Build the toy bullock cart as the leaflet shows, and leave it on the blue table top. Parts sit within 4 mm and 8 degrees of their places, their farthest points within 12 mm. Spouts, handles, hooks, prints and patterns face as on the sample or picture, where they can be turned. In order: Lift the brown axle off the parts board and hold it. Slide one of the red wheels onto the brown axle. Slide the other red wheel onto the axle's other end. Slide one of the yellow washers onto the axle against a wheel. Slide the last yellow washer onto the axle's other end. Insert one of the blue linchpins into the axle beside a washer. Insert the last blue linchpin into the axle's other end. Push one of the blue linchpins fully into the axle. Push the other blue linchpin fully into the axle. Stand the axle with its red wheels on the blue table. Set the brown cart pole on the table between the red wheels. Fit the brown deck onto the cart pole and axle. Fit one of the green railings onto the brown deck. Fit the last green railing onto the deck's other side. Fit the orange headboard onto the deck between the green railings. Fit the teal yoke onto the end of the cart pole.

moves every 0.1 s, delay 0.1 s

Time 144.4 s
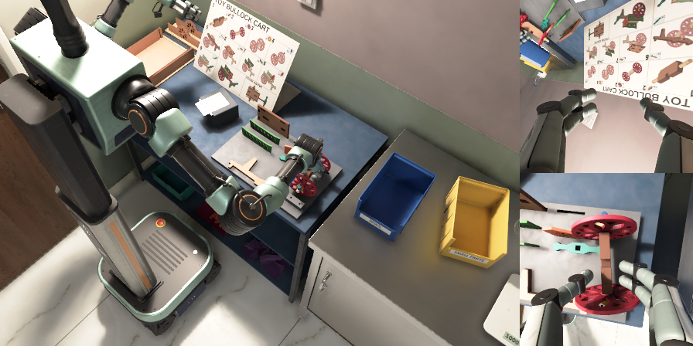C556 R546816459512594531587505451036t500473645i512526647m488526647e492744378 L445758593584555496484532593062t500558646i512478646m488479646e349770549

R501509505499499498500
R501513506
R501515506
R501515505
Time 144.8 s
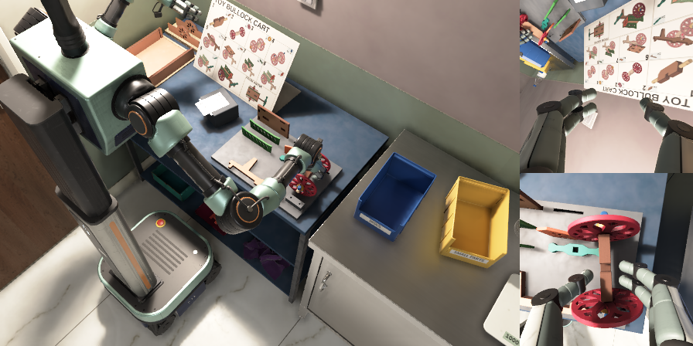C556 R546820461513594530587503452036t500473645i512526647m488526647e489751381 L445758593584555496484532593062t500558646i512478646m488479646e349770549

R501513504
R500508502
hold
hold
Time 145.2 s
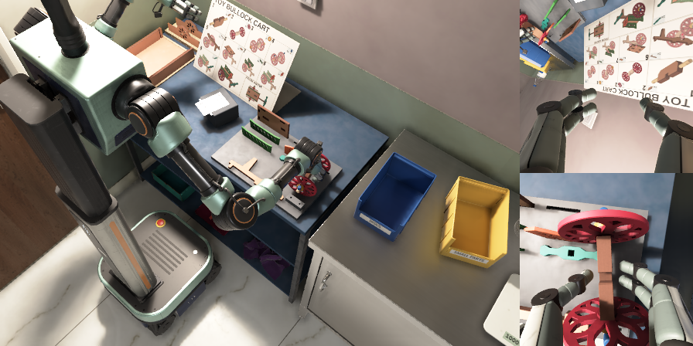C556 R547826463513594531587504452036t500473645i512526647m488526647e487758386 L445758593584555496484532593062t500558646i512478646m488479646e349770549

hold
Rt500505500i500494500m500495500
hold
Rt500505500i500494500m500495500
Rt500505500i500494500m500494500
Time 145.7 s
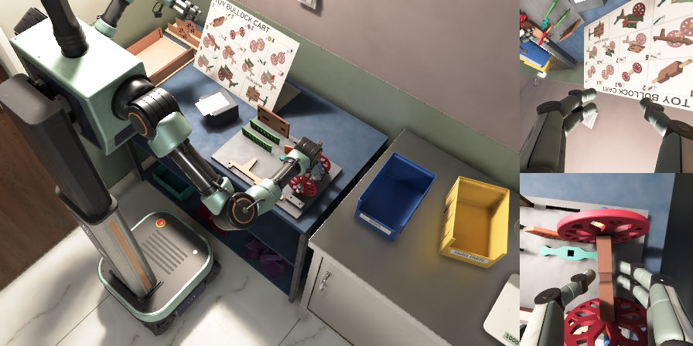C556 R547826463513594530587503452028t500477645i512522647m488522647e486758386 L445758593584555496484532593062t500558646i512478646m488479646e349770549

Rt500505500i500494500m500495500
Rt500505500i500494500m500494500
Rt500505500i500494500m500494500
Rt500505500i500494500m500494500
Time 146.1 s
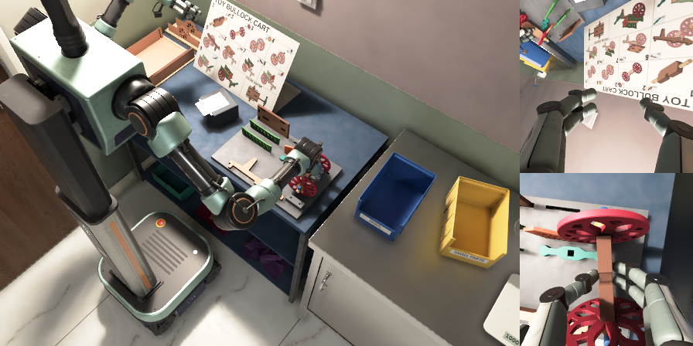C556 R547826463513594530587503451015t500483646i512515647m488515647e486758386 L445758593584555496484532593062t500558646i512478646m488479646e349770549

Rt500499500i500499500m500497500
Rt500509496i500493497m500494497
Rt500517492i500487494m500488494
Rt500524488i500482491m500484492
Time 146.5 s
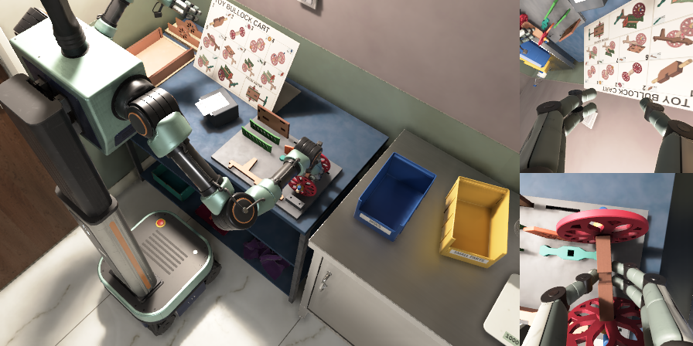C556 R547826463513594530587503451013t500483645i512513647m488513647e486758386 L445758593584555496484532593062t500558646i512478646m488479646e349770549

Rt500522489i500483492m500484493
hold
hold
hold
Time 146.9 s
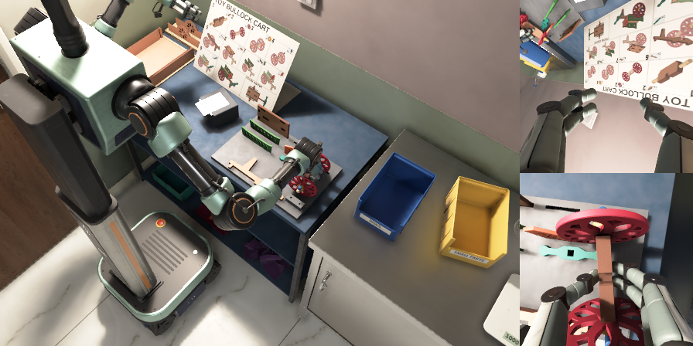C556 R547826463513594530587503451011t500484645i512513647m488513646e486758386 L445758593584555496484532593062t500558646i512478646m488479646e349770549

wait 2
R499495499
R499489499
R499485499
R498484500
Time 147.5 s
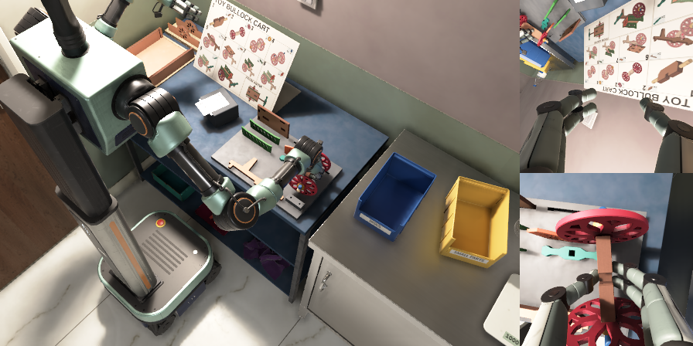C556 R547823462513594530587503451011t500484645i512513647m488513646e487757385 L445758593584555496484532593062t500558646i512478646m488479646e349770549

R498487500
R499492500
hold
hold
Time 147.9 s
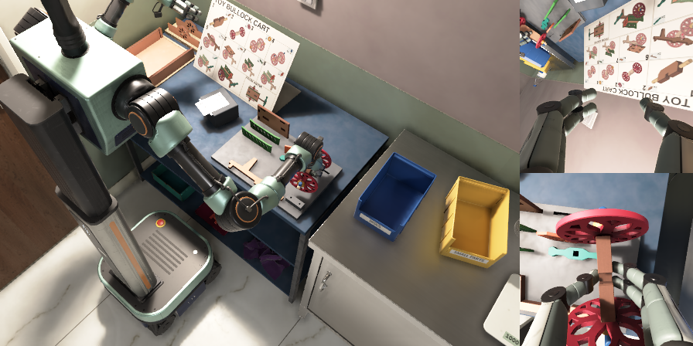C556 R547819463513594530587503451011t500484645i512513647m488513646e489753383 L445758593584555496484532593062t500558646i512478646m488479646e349770549

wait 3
R498499500
hold
R498498500
hold
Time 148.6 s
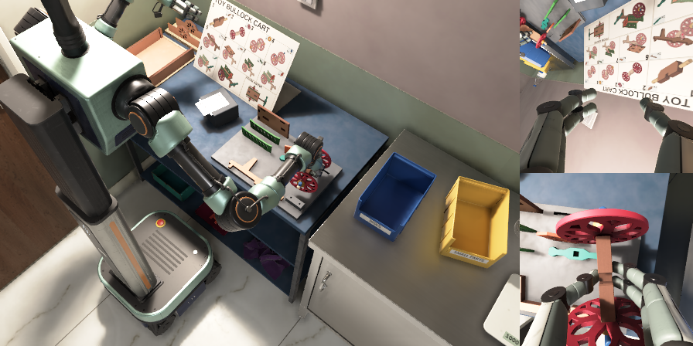C556 R547819463513594530587503451011t500484645i512513647m488513646e489754384 L445758593584555496484532593062t500558646i512478646m488479646e349770549

hold
R500492500
R503487503
R511485512499502499500
R519487523499503499500
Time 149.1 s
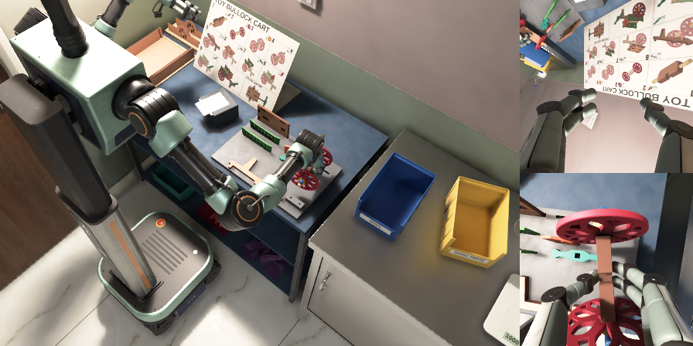C556 R548816464514594530587503451011t500484645i512513647m488513646e490753384 L445758593584555496484532593062t500558646i512478646m488479646e349770549

R522492534500504499500
R521495542500504499500
R517498547499504498500
R512500549499504498500
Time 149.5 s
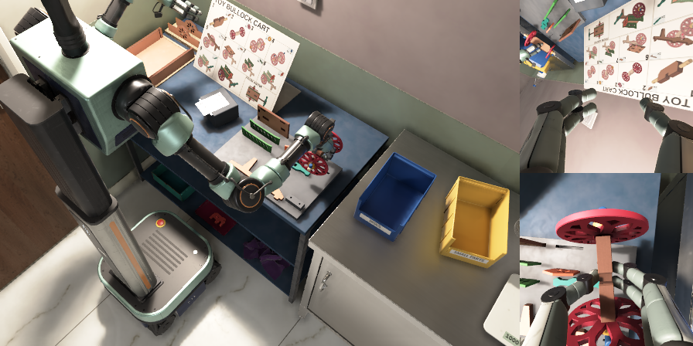C556 R558814479516594529584502446011t500484645i512513647m488513646e491763404 L445758593584555496484532593062t500558646i512478646m488479646e349770549

R507501550499504498500
R503503549499504498500
R498505549500504499500
R495507549500504499500
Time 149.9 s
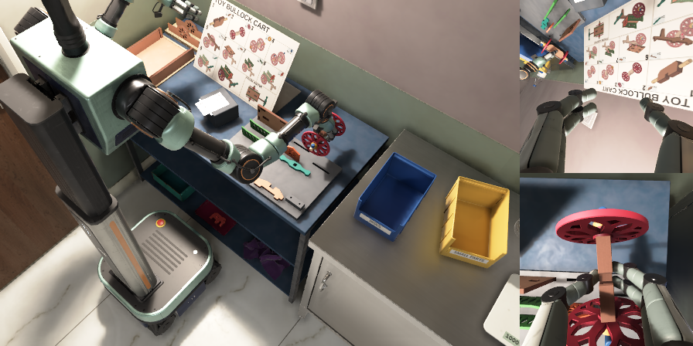C556 R561816501519595526581500441011t500484645i512513647m488513646e490768431 L445758593584555496484532593062t500558646i512478646m488479646e349770549

R493509546500504498500
R490512542500504498500
R491515530500503499500
R493517518500502499500
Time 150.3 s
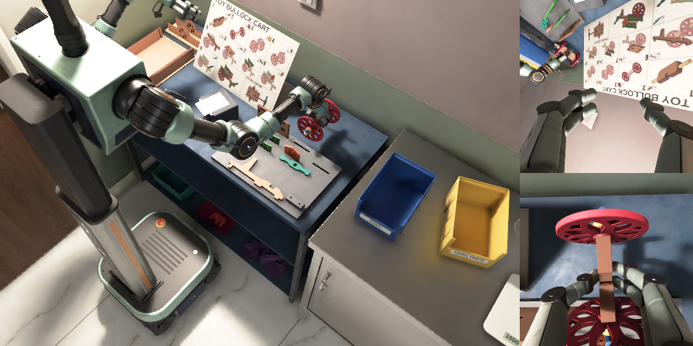C556 R559821521522594525578499437011t500484645i512513647m488513646e487765451 L445758593584555496484532593062t500558646i512478646m488479646e349770549

R496516507
R498512501
R500505498500500500500
hold
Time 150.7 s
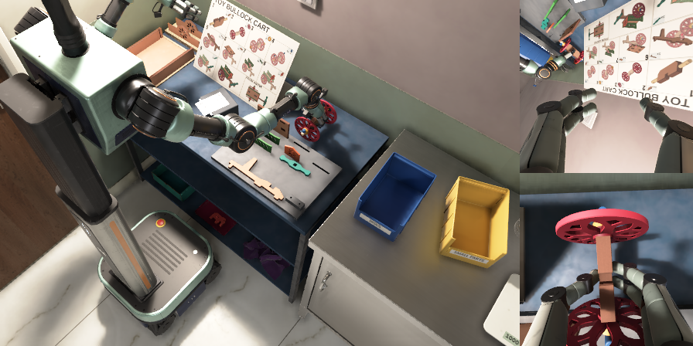C556 R558828524523594524577498436011t500484645i512513647m488513646e485764456 L445758593584555496484532593062t500558646i512478646m488479646e349770549

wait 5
L499499499
hold
hold
R499501498
R500503498
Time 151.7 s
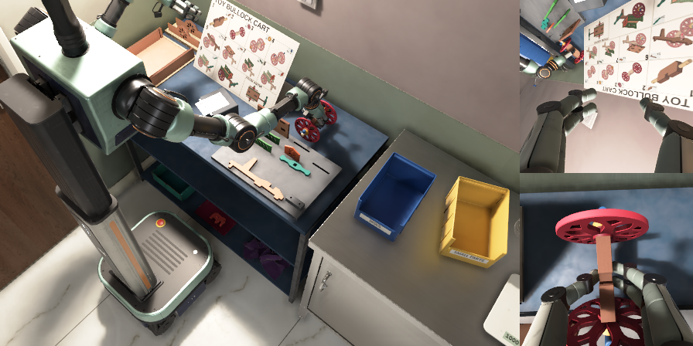C556 R558828524523594524577498436011t500484645i512513647m488513646e485763456 L445758593584554496484532593062t500558646i512478646m488479646e349770549

R500505499
R500503500
R498502499
hold
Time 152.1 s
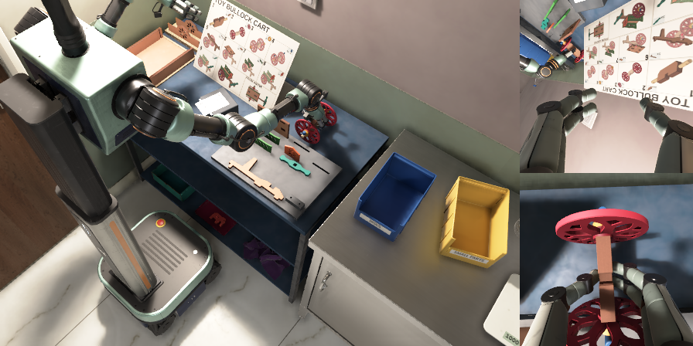C556 R558830524523594524577498436011t500485645i512513647m488513646e486763457 L445758593584555496484532593062t500558646i512478646m488479646e349770549

hold
hold
Rt500516494i500487495m500487495
Rt500505498i500495498m500496498
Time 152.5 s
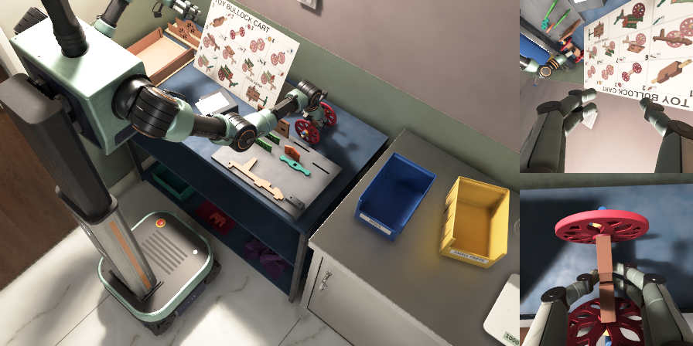C556 R558830524523594524577498436011t500485645i512513647m488513646e486763457 L445758593584554496484532593062t500558646i512478646m488479646e349770549

Rt500499500i500501500m500501500
Rt500498500i500502500m500502500
Rt500497500i500503500m500503500
R499498498t500496500i500504500m500504500
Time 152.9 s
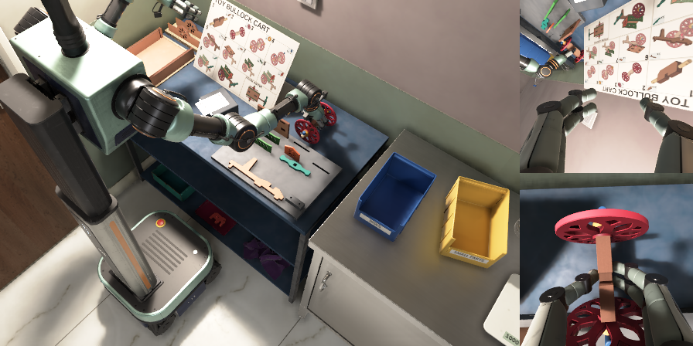C556 R558830524523594524577498436016t500482645i512515647m488515647e486763457 L445758593584554496484532593062t500558646i512478646m488479646e349770549

R498494498t500491500i500511500m500510500
R497488497t500493500i500509500
R495480494
R495473493500500499500
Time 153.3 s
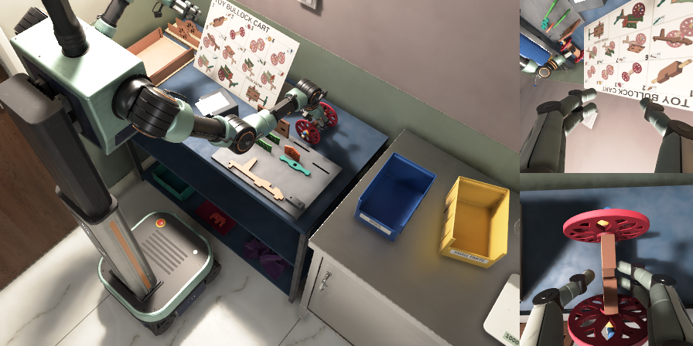C556 R557827523523594524577498436032t500474645i512524647m488524647e485764456 L445758593584554496484532593062t500558646i512478646m488479646e349770549

R498467494500500497500
R503463498500499494500
R511460502500499490500
R517462505500499488500
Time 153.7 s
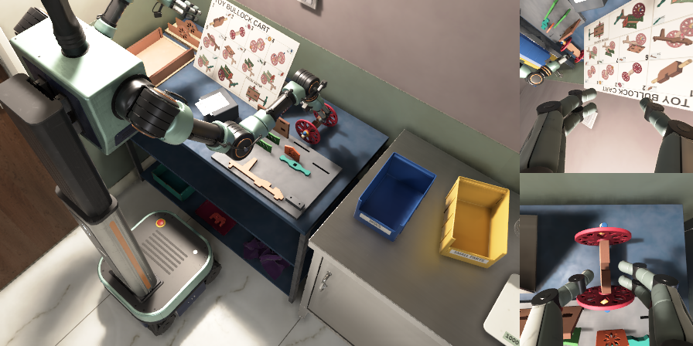C556 R557813522529593524577493437034t500474645i512525647m488525647e484767452 L445758593584554496484532593062t500558646i512478646m488479646e349770549

R514469504500499489500
R507480500500499492500
R502490498
hold
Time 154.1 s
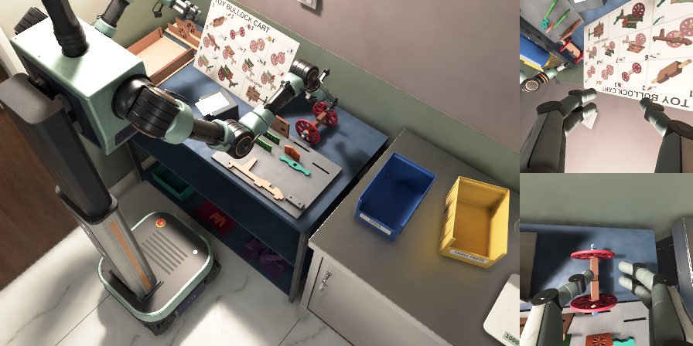C556 R563802523541588525576482438035t500474645i512525647m488525647e484766453 L445758593584554496484532593062t500558646i512478646m488479646e349770549

hold
hold
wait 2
R498499498500497500500
R495500497498493500500
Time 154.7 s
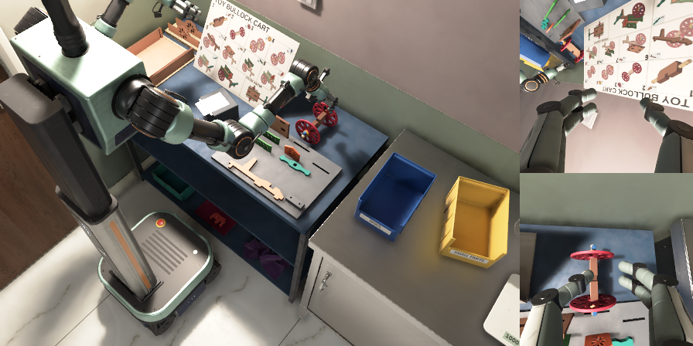C556 R563802523541588525576482438035t500474645i512525647m488525647e484767453 L445758593584555496484532593062t500558646i512478646m488479646e349770549

R486502493496489500500
R477503489495486501500
R469505483494484501500
R464506481494483502500
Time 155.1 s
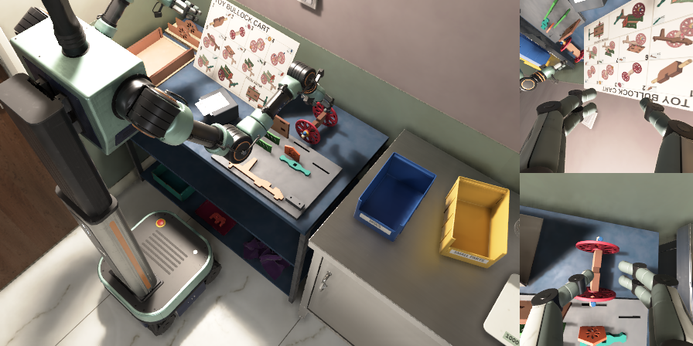C556 R557803520537589526585479451035t500474645i512525647m488525647e482769449 L445758593584555496484532593062t500558646i512478646m488479646e349770549

R460509479494483502500
R459510478494483501500
R457511477494483502500
R458510478494483502500
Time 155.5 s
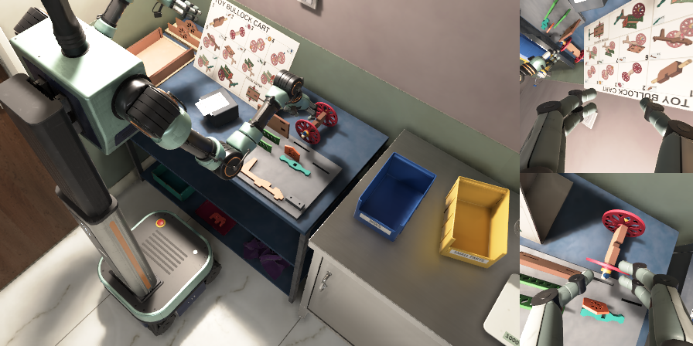C556 R541807512529592526594477476035t500473645i512525647m488525647e474777439 L445758593584555496484532593062t500558646i512478646m488479646e349770549

R459511478493483502500
R458512477493483502500
R458512477494483502500
R460512477494483501500
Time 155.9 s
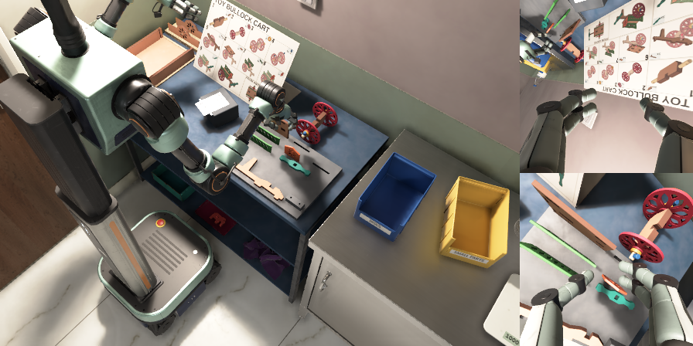C556 R522812502520595523598479503035t500473645i512525647m488525647e464782429 L445758593584555496484532593062t500558646i512478646m488479646e349770549

R462512477493483501500
R463513478493483502500
R464513479494483502500
R467513480494483502500
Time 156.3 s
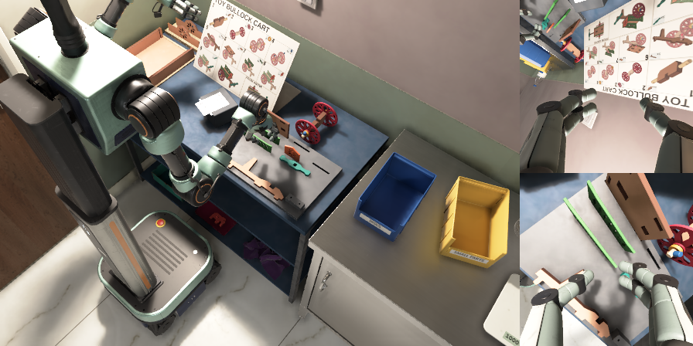C556 R505817493513597519594482530035t500473645i512525647m488525647e452785421 L445758593584554496484532593062t500558646i512478646m488479646e349770549

R469513481494483502500
R470513481493483501500
R473513483493483501500
R476513486494484502500
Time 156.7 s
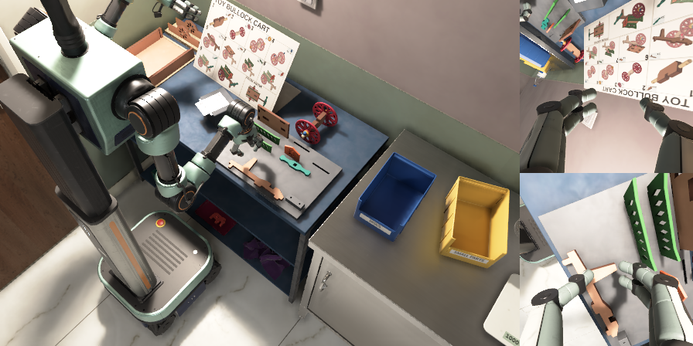C556 R491823484507599512583488554035t500473645i512525647m488525647e439786417 L445758593584554496484532593062t500558646i512478646m488479646e349770549

R482512488494484502500
R487511491495485501500
R493510495496490501500
R498509498498495500500
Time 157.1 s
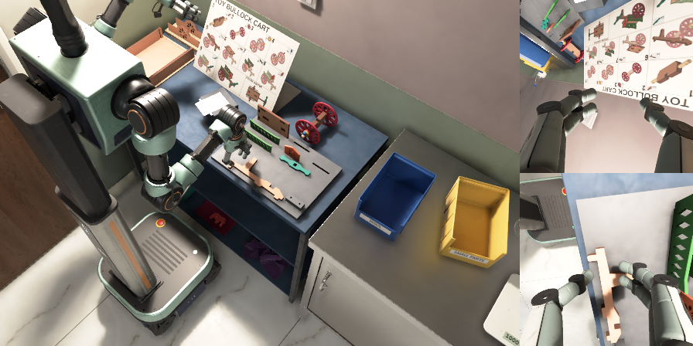C556 R482830479503600504567496575035t500473645i512525647m488525647e430785418 L445758593584554496484532593062t500558646i512478646m488479646e349770549

hold
R499501499500499500500
hold
hold
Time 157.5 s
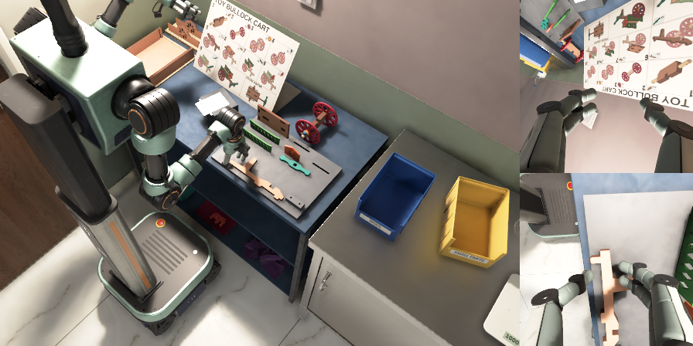C556 R482832479502600503564496577035t500473645i512525647m488525647e429785418 L445758593584554496484532593062t500558646i512478646m488479646e349770549

hold
hold
R501500499
hold
hold
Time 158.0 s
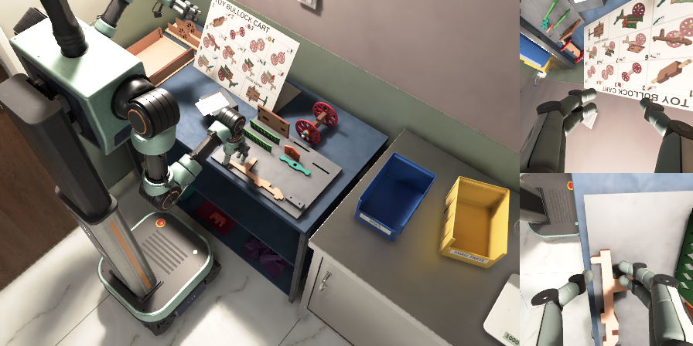C556 R483832479502600502564497577035t500473645i512525647m488525647e429785418 L445758593584554496484532593062t500558646i512478646m488479646e349770549

hold
R500505500
R500511500
R500513500
R500512499
